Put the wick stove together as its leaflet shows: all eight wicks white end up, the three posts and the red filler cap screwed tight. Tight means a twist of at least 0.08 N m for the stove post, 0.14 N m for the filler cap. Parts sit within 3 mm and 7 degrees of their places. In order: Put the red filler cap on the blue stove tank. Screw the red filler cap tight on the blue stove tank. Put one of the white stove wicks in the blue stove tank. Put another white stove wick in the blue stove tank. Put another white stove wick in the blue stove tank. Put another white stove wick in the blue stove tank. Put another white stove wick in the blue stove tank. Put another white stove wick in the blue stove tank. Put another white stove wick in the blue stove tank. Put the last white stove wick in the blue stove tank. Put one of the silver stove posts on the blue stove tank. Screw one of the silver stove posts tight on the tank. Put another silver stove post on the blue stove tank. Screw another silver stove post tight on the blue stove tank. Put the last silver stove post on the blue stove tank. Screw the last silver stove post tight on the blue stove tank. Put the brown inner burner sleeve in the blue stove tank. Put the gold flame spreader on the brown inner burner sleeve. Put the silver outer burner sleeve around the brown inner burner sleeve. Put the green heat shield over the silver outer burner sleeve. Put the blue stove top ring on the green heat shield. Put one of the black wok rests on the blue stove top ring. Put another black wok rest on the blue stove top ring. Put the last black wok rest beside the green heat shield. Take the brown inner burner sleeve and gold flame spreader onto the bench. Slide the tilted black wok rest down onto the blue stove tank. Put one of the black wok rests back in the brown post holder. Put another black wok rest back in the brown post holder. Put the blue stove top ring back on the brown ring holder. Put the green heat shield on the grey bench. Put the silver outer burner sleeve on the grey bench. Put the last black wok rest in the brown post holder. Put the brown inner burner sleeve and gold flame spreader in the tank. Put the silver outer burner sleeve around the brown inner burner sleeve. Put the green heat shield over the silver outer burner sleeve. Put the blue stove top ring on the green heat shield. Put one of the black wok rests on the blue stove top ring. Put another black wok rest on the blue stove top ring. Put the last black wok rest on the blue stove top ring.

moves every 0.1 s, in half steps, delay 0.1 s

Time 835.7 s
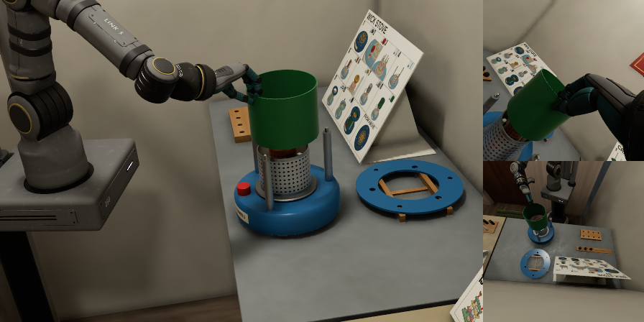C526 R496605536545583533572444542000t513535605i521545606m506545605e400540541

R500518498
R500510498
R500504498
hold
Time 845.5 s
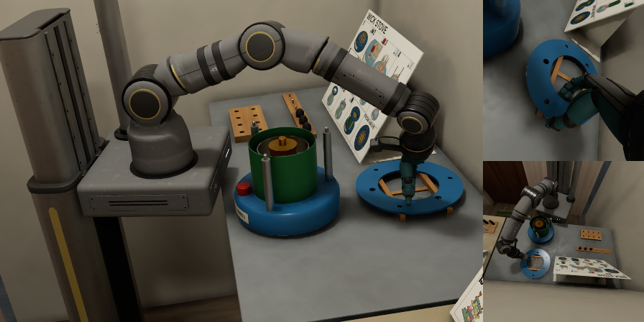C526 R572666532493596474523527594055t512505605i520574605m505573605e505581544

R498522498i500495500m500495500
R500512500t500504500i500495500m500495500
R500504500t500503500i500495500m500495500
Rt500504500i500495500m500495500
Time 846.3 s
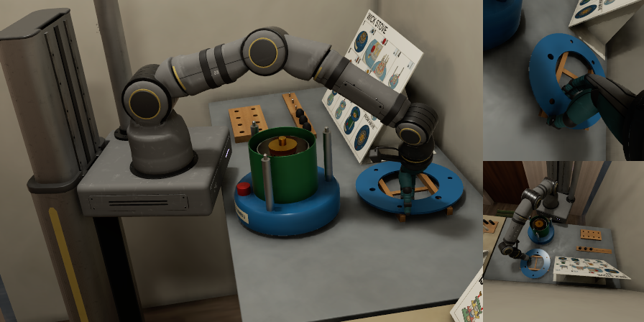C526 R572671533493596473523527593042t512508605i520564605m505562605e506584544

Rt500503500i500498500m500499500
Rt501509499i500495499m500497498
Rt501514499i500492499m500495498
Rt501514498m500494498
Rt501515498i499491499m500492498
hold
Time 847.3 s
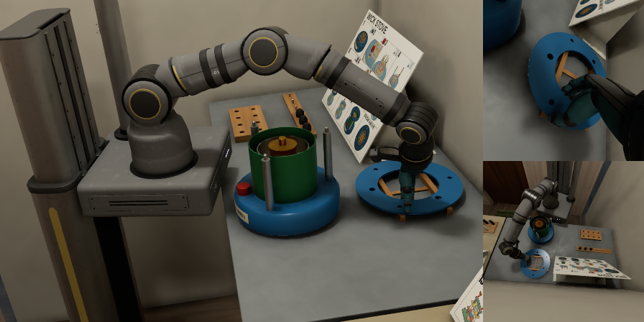C526 R572671532493596472523528593033t513514604i520562605m506558605e506584544

R500472500
R498468500
R498466500
R500468500
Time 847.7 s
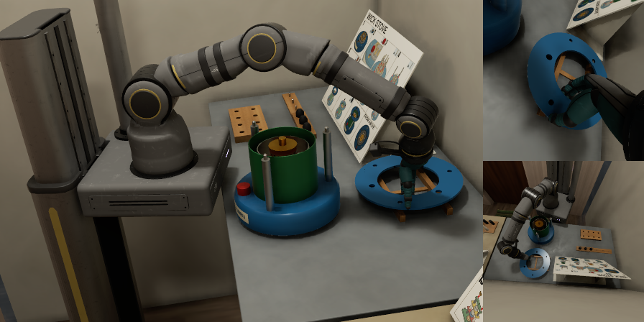C526 R572667532493596473523528593033t513514604i520561605m506558605e505581544

R500476500
R500484500
R500490500
hold
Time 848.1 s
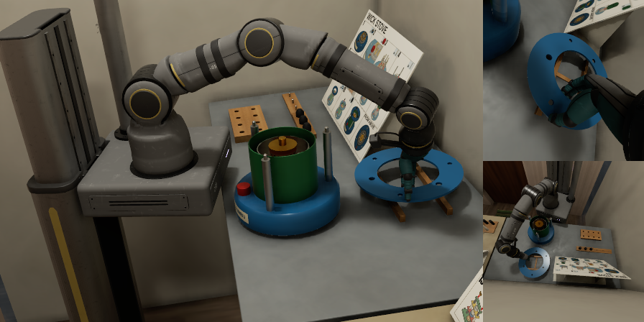C526 R572663532493596473523528593033t513514604i520561605m506557605e504579545

R500496500
hold
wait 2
R496484499
R492470500
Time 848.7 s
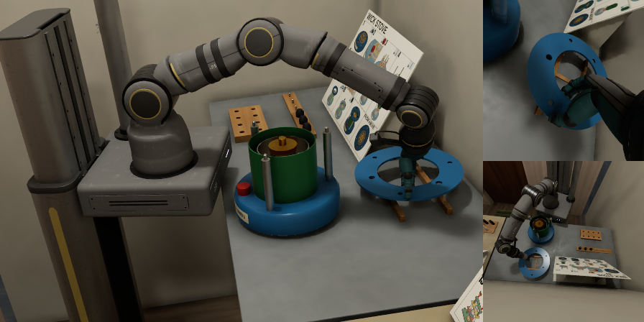C526 R572662532493596473523528593033t513514604i520561605m506557605e504579545

R487454498
R483444497
R479432496
R477420497
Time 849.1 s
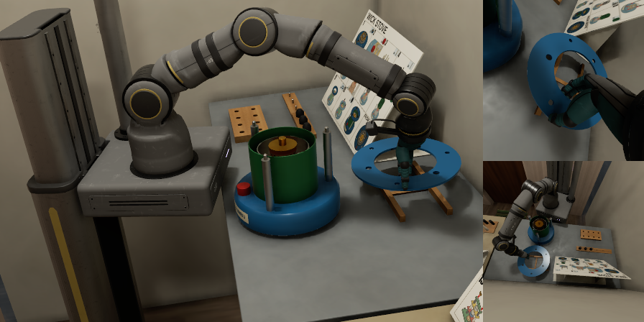C526 R569655532493596473523528593033t513514604i520561605m506557605e502574546

R473408497
R471402498e462444502
R467402497e460446502
R464410495e458450503
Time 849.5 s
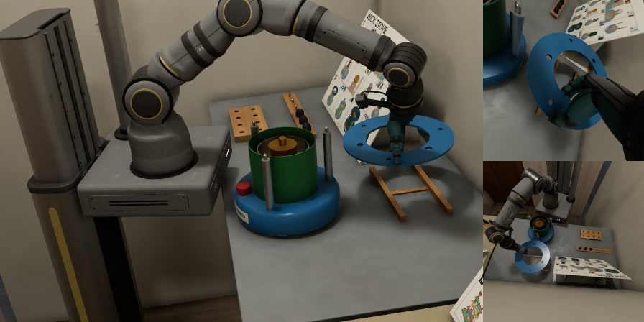C526 R565639532494596473523528593033t512514604i520561605m506557605e497565547

R456424495e456452505
R446440495e452452506
R431458494500500502500e444450505
R419472492
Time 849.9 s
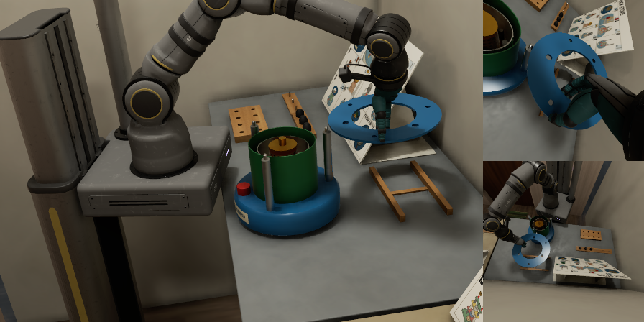C526 R557626531494596473523528593033t512514604i520561605m506557605e488556548

R402484491500502502500
R392490489500502502500
R382492489
R377494488499500504500
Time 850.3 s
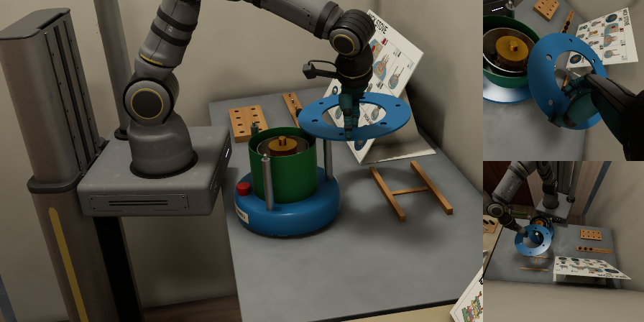C526 R539624529493596472523529593033t513514604i520561605m506557605e475546549

R382494489
R390494490
R404494491501502504500
R414494491
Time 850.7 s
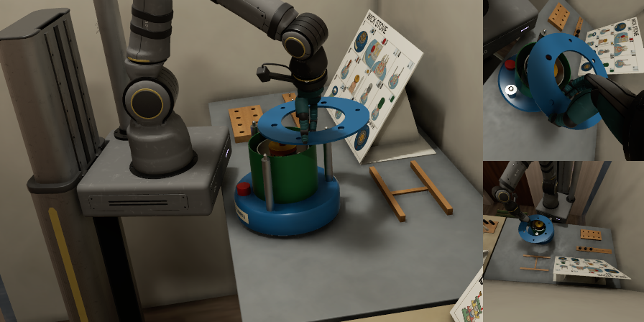C526 R519623528492595470523531592032t512514604i520561605m506557605e458540550

R429498492
R440502494500500502500
R458506496
R473510497
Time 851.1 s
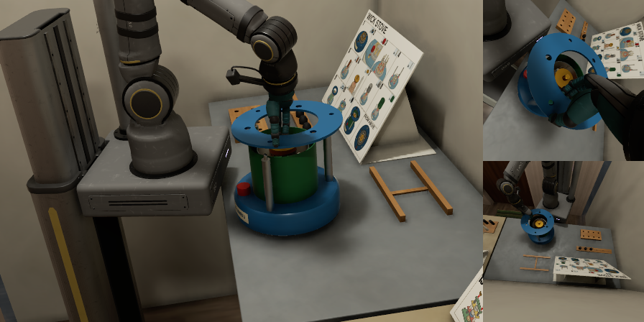C526 R506623526490595470523532592032t512514604i520561605m506557605e446538550

R487508498
R493506497
hold
hold
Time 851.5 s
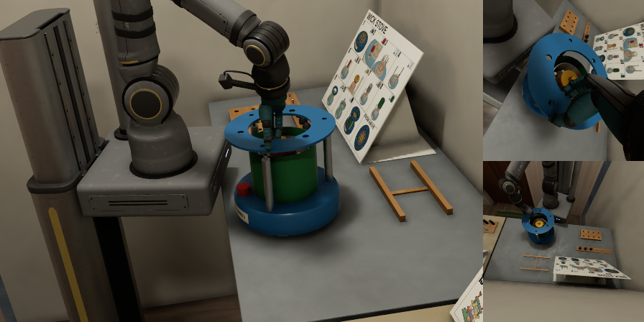C526 R503625526490595469523532592032t512514604i520561605m506557605e444538550

hold
Rt503512498m499495498
hold
hold
hold
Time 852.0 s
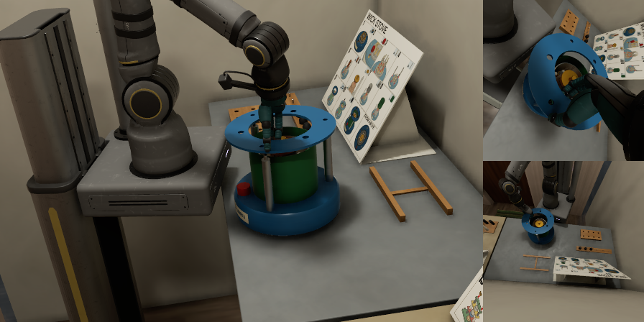C526 R503625526490595469523532592032t514514604i520561605m505557605e444538550

R502500502502500502500
hold
R504500501
hold
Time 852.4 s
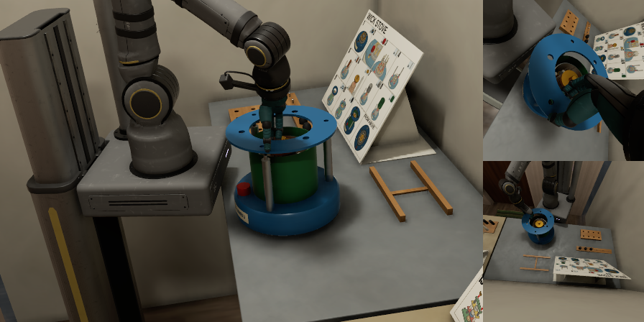C526 R503625526489595470523532592032t514514604i519562605m505557605e445538550

R502500500500500502500t500512498
hold
hold
R502500500
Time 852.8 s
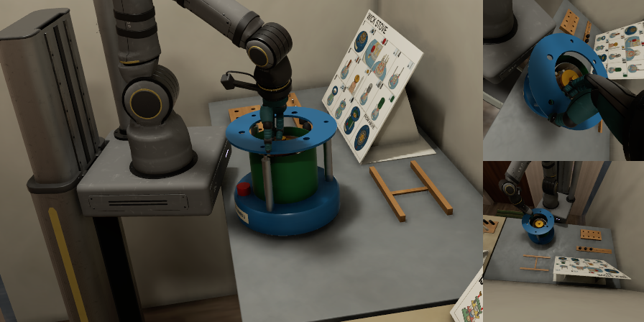C526 R504626526488594469522533592032t513514604i519561605m505557605e445538550

R502504500
R502508500
R500508500
R500508500
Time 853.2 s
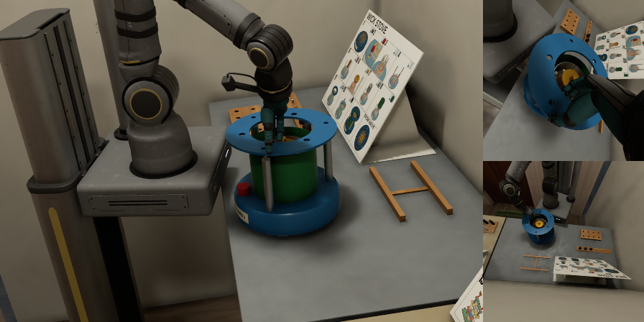C526 R504627526488594469522533592032t513514604i519561605m505557605e446538550

R500508500
R500510500
R500510500
R502508500
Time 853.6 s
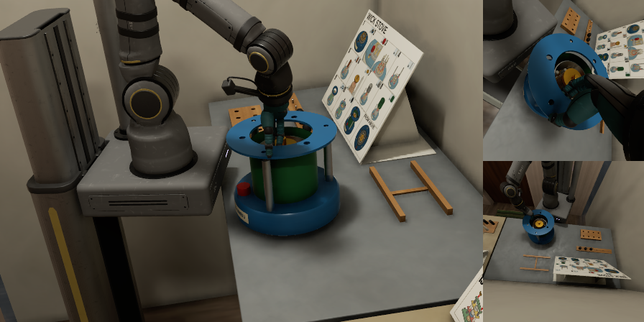C526 R504629526488594469522533592032t513514604i519561605m505557605e447538550

R500508500
hold
hold
hold
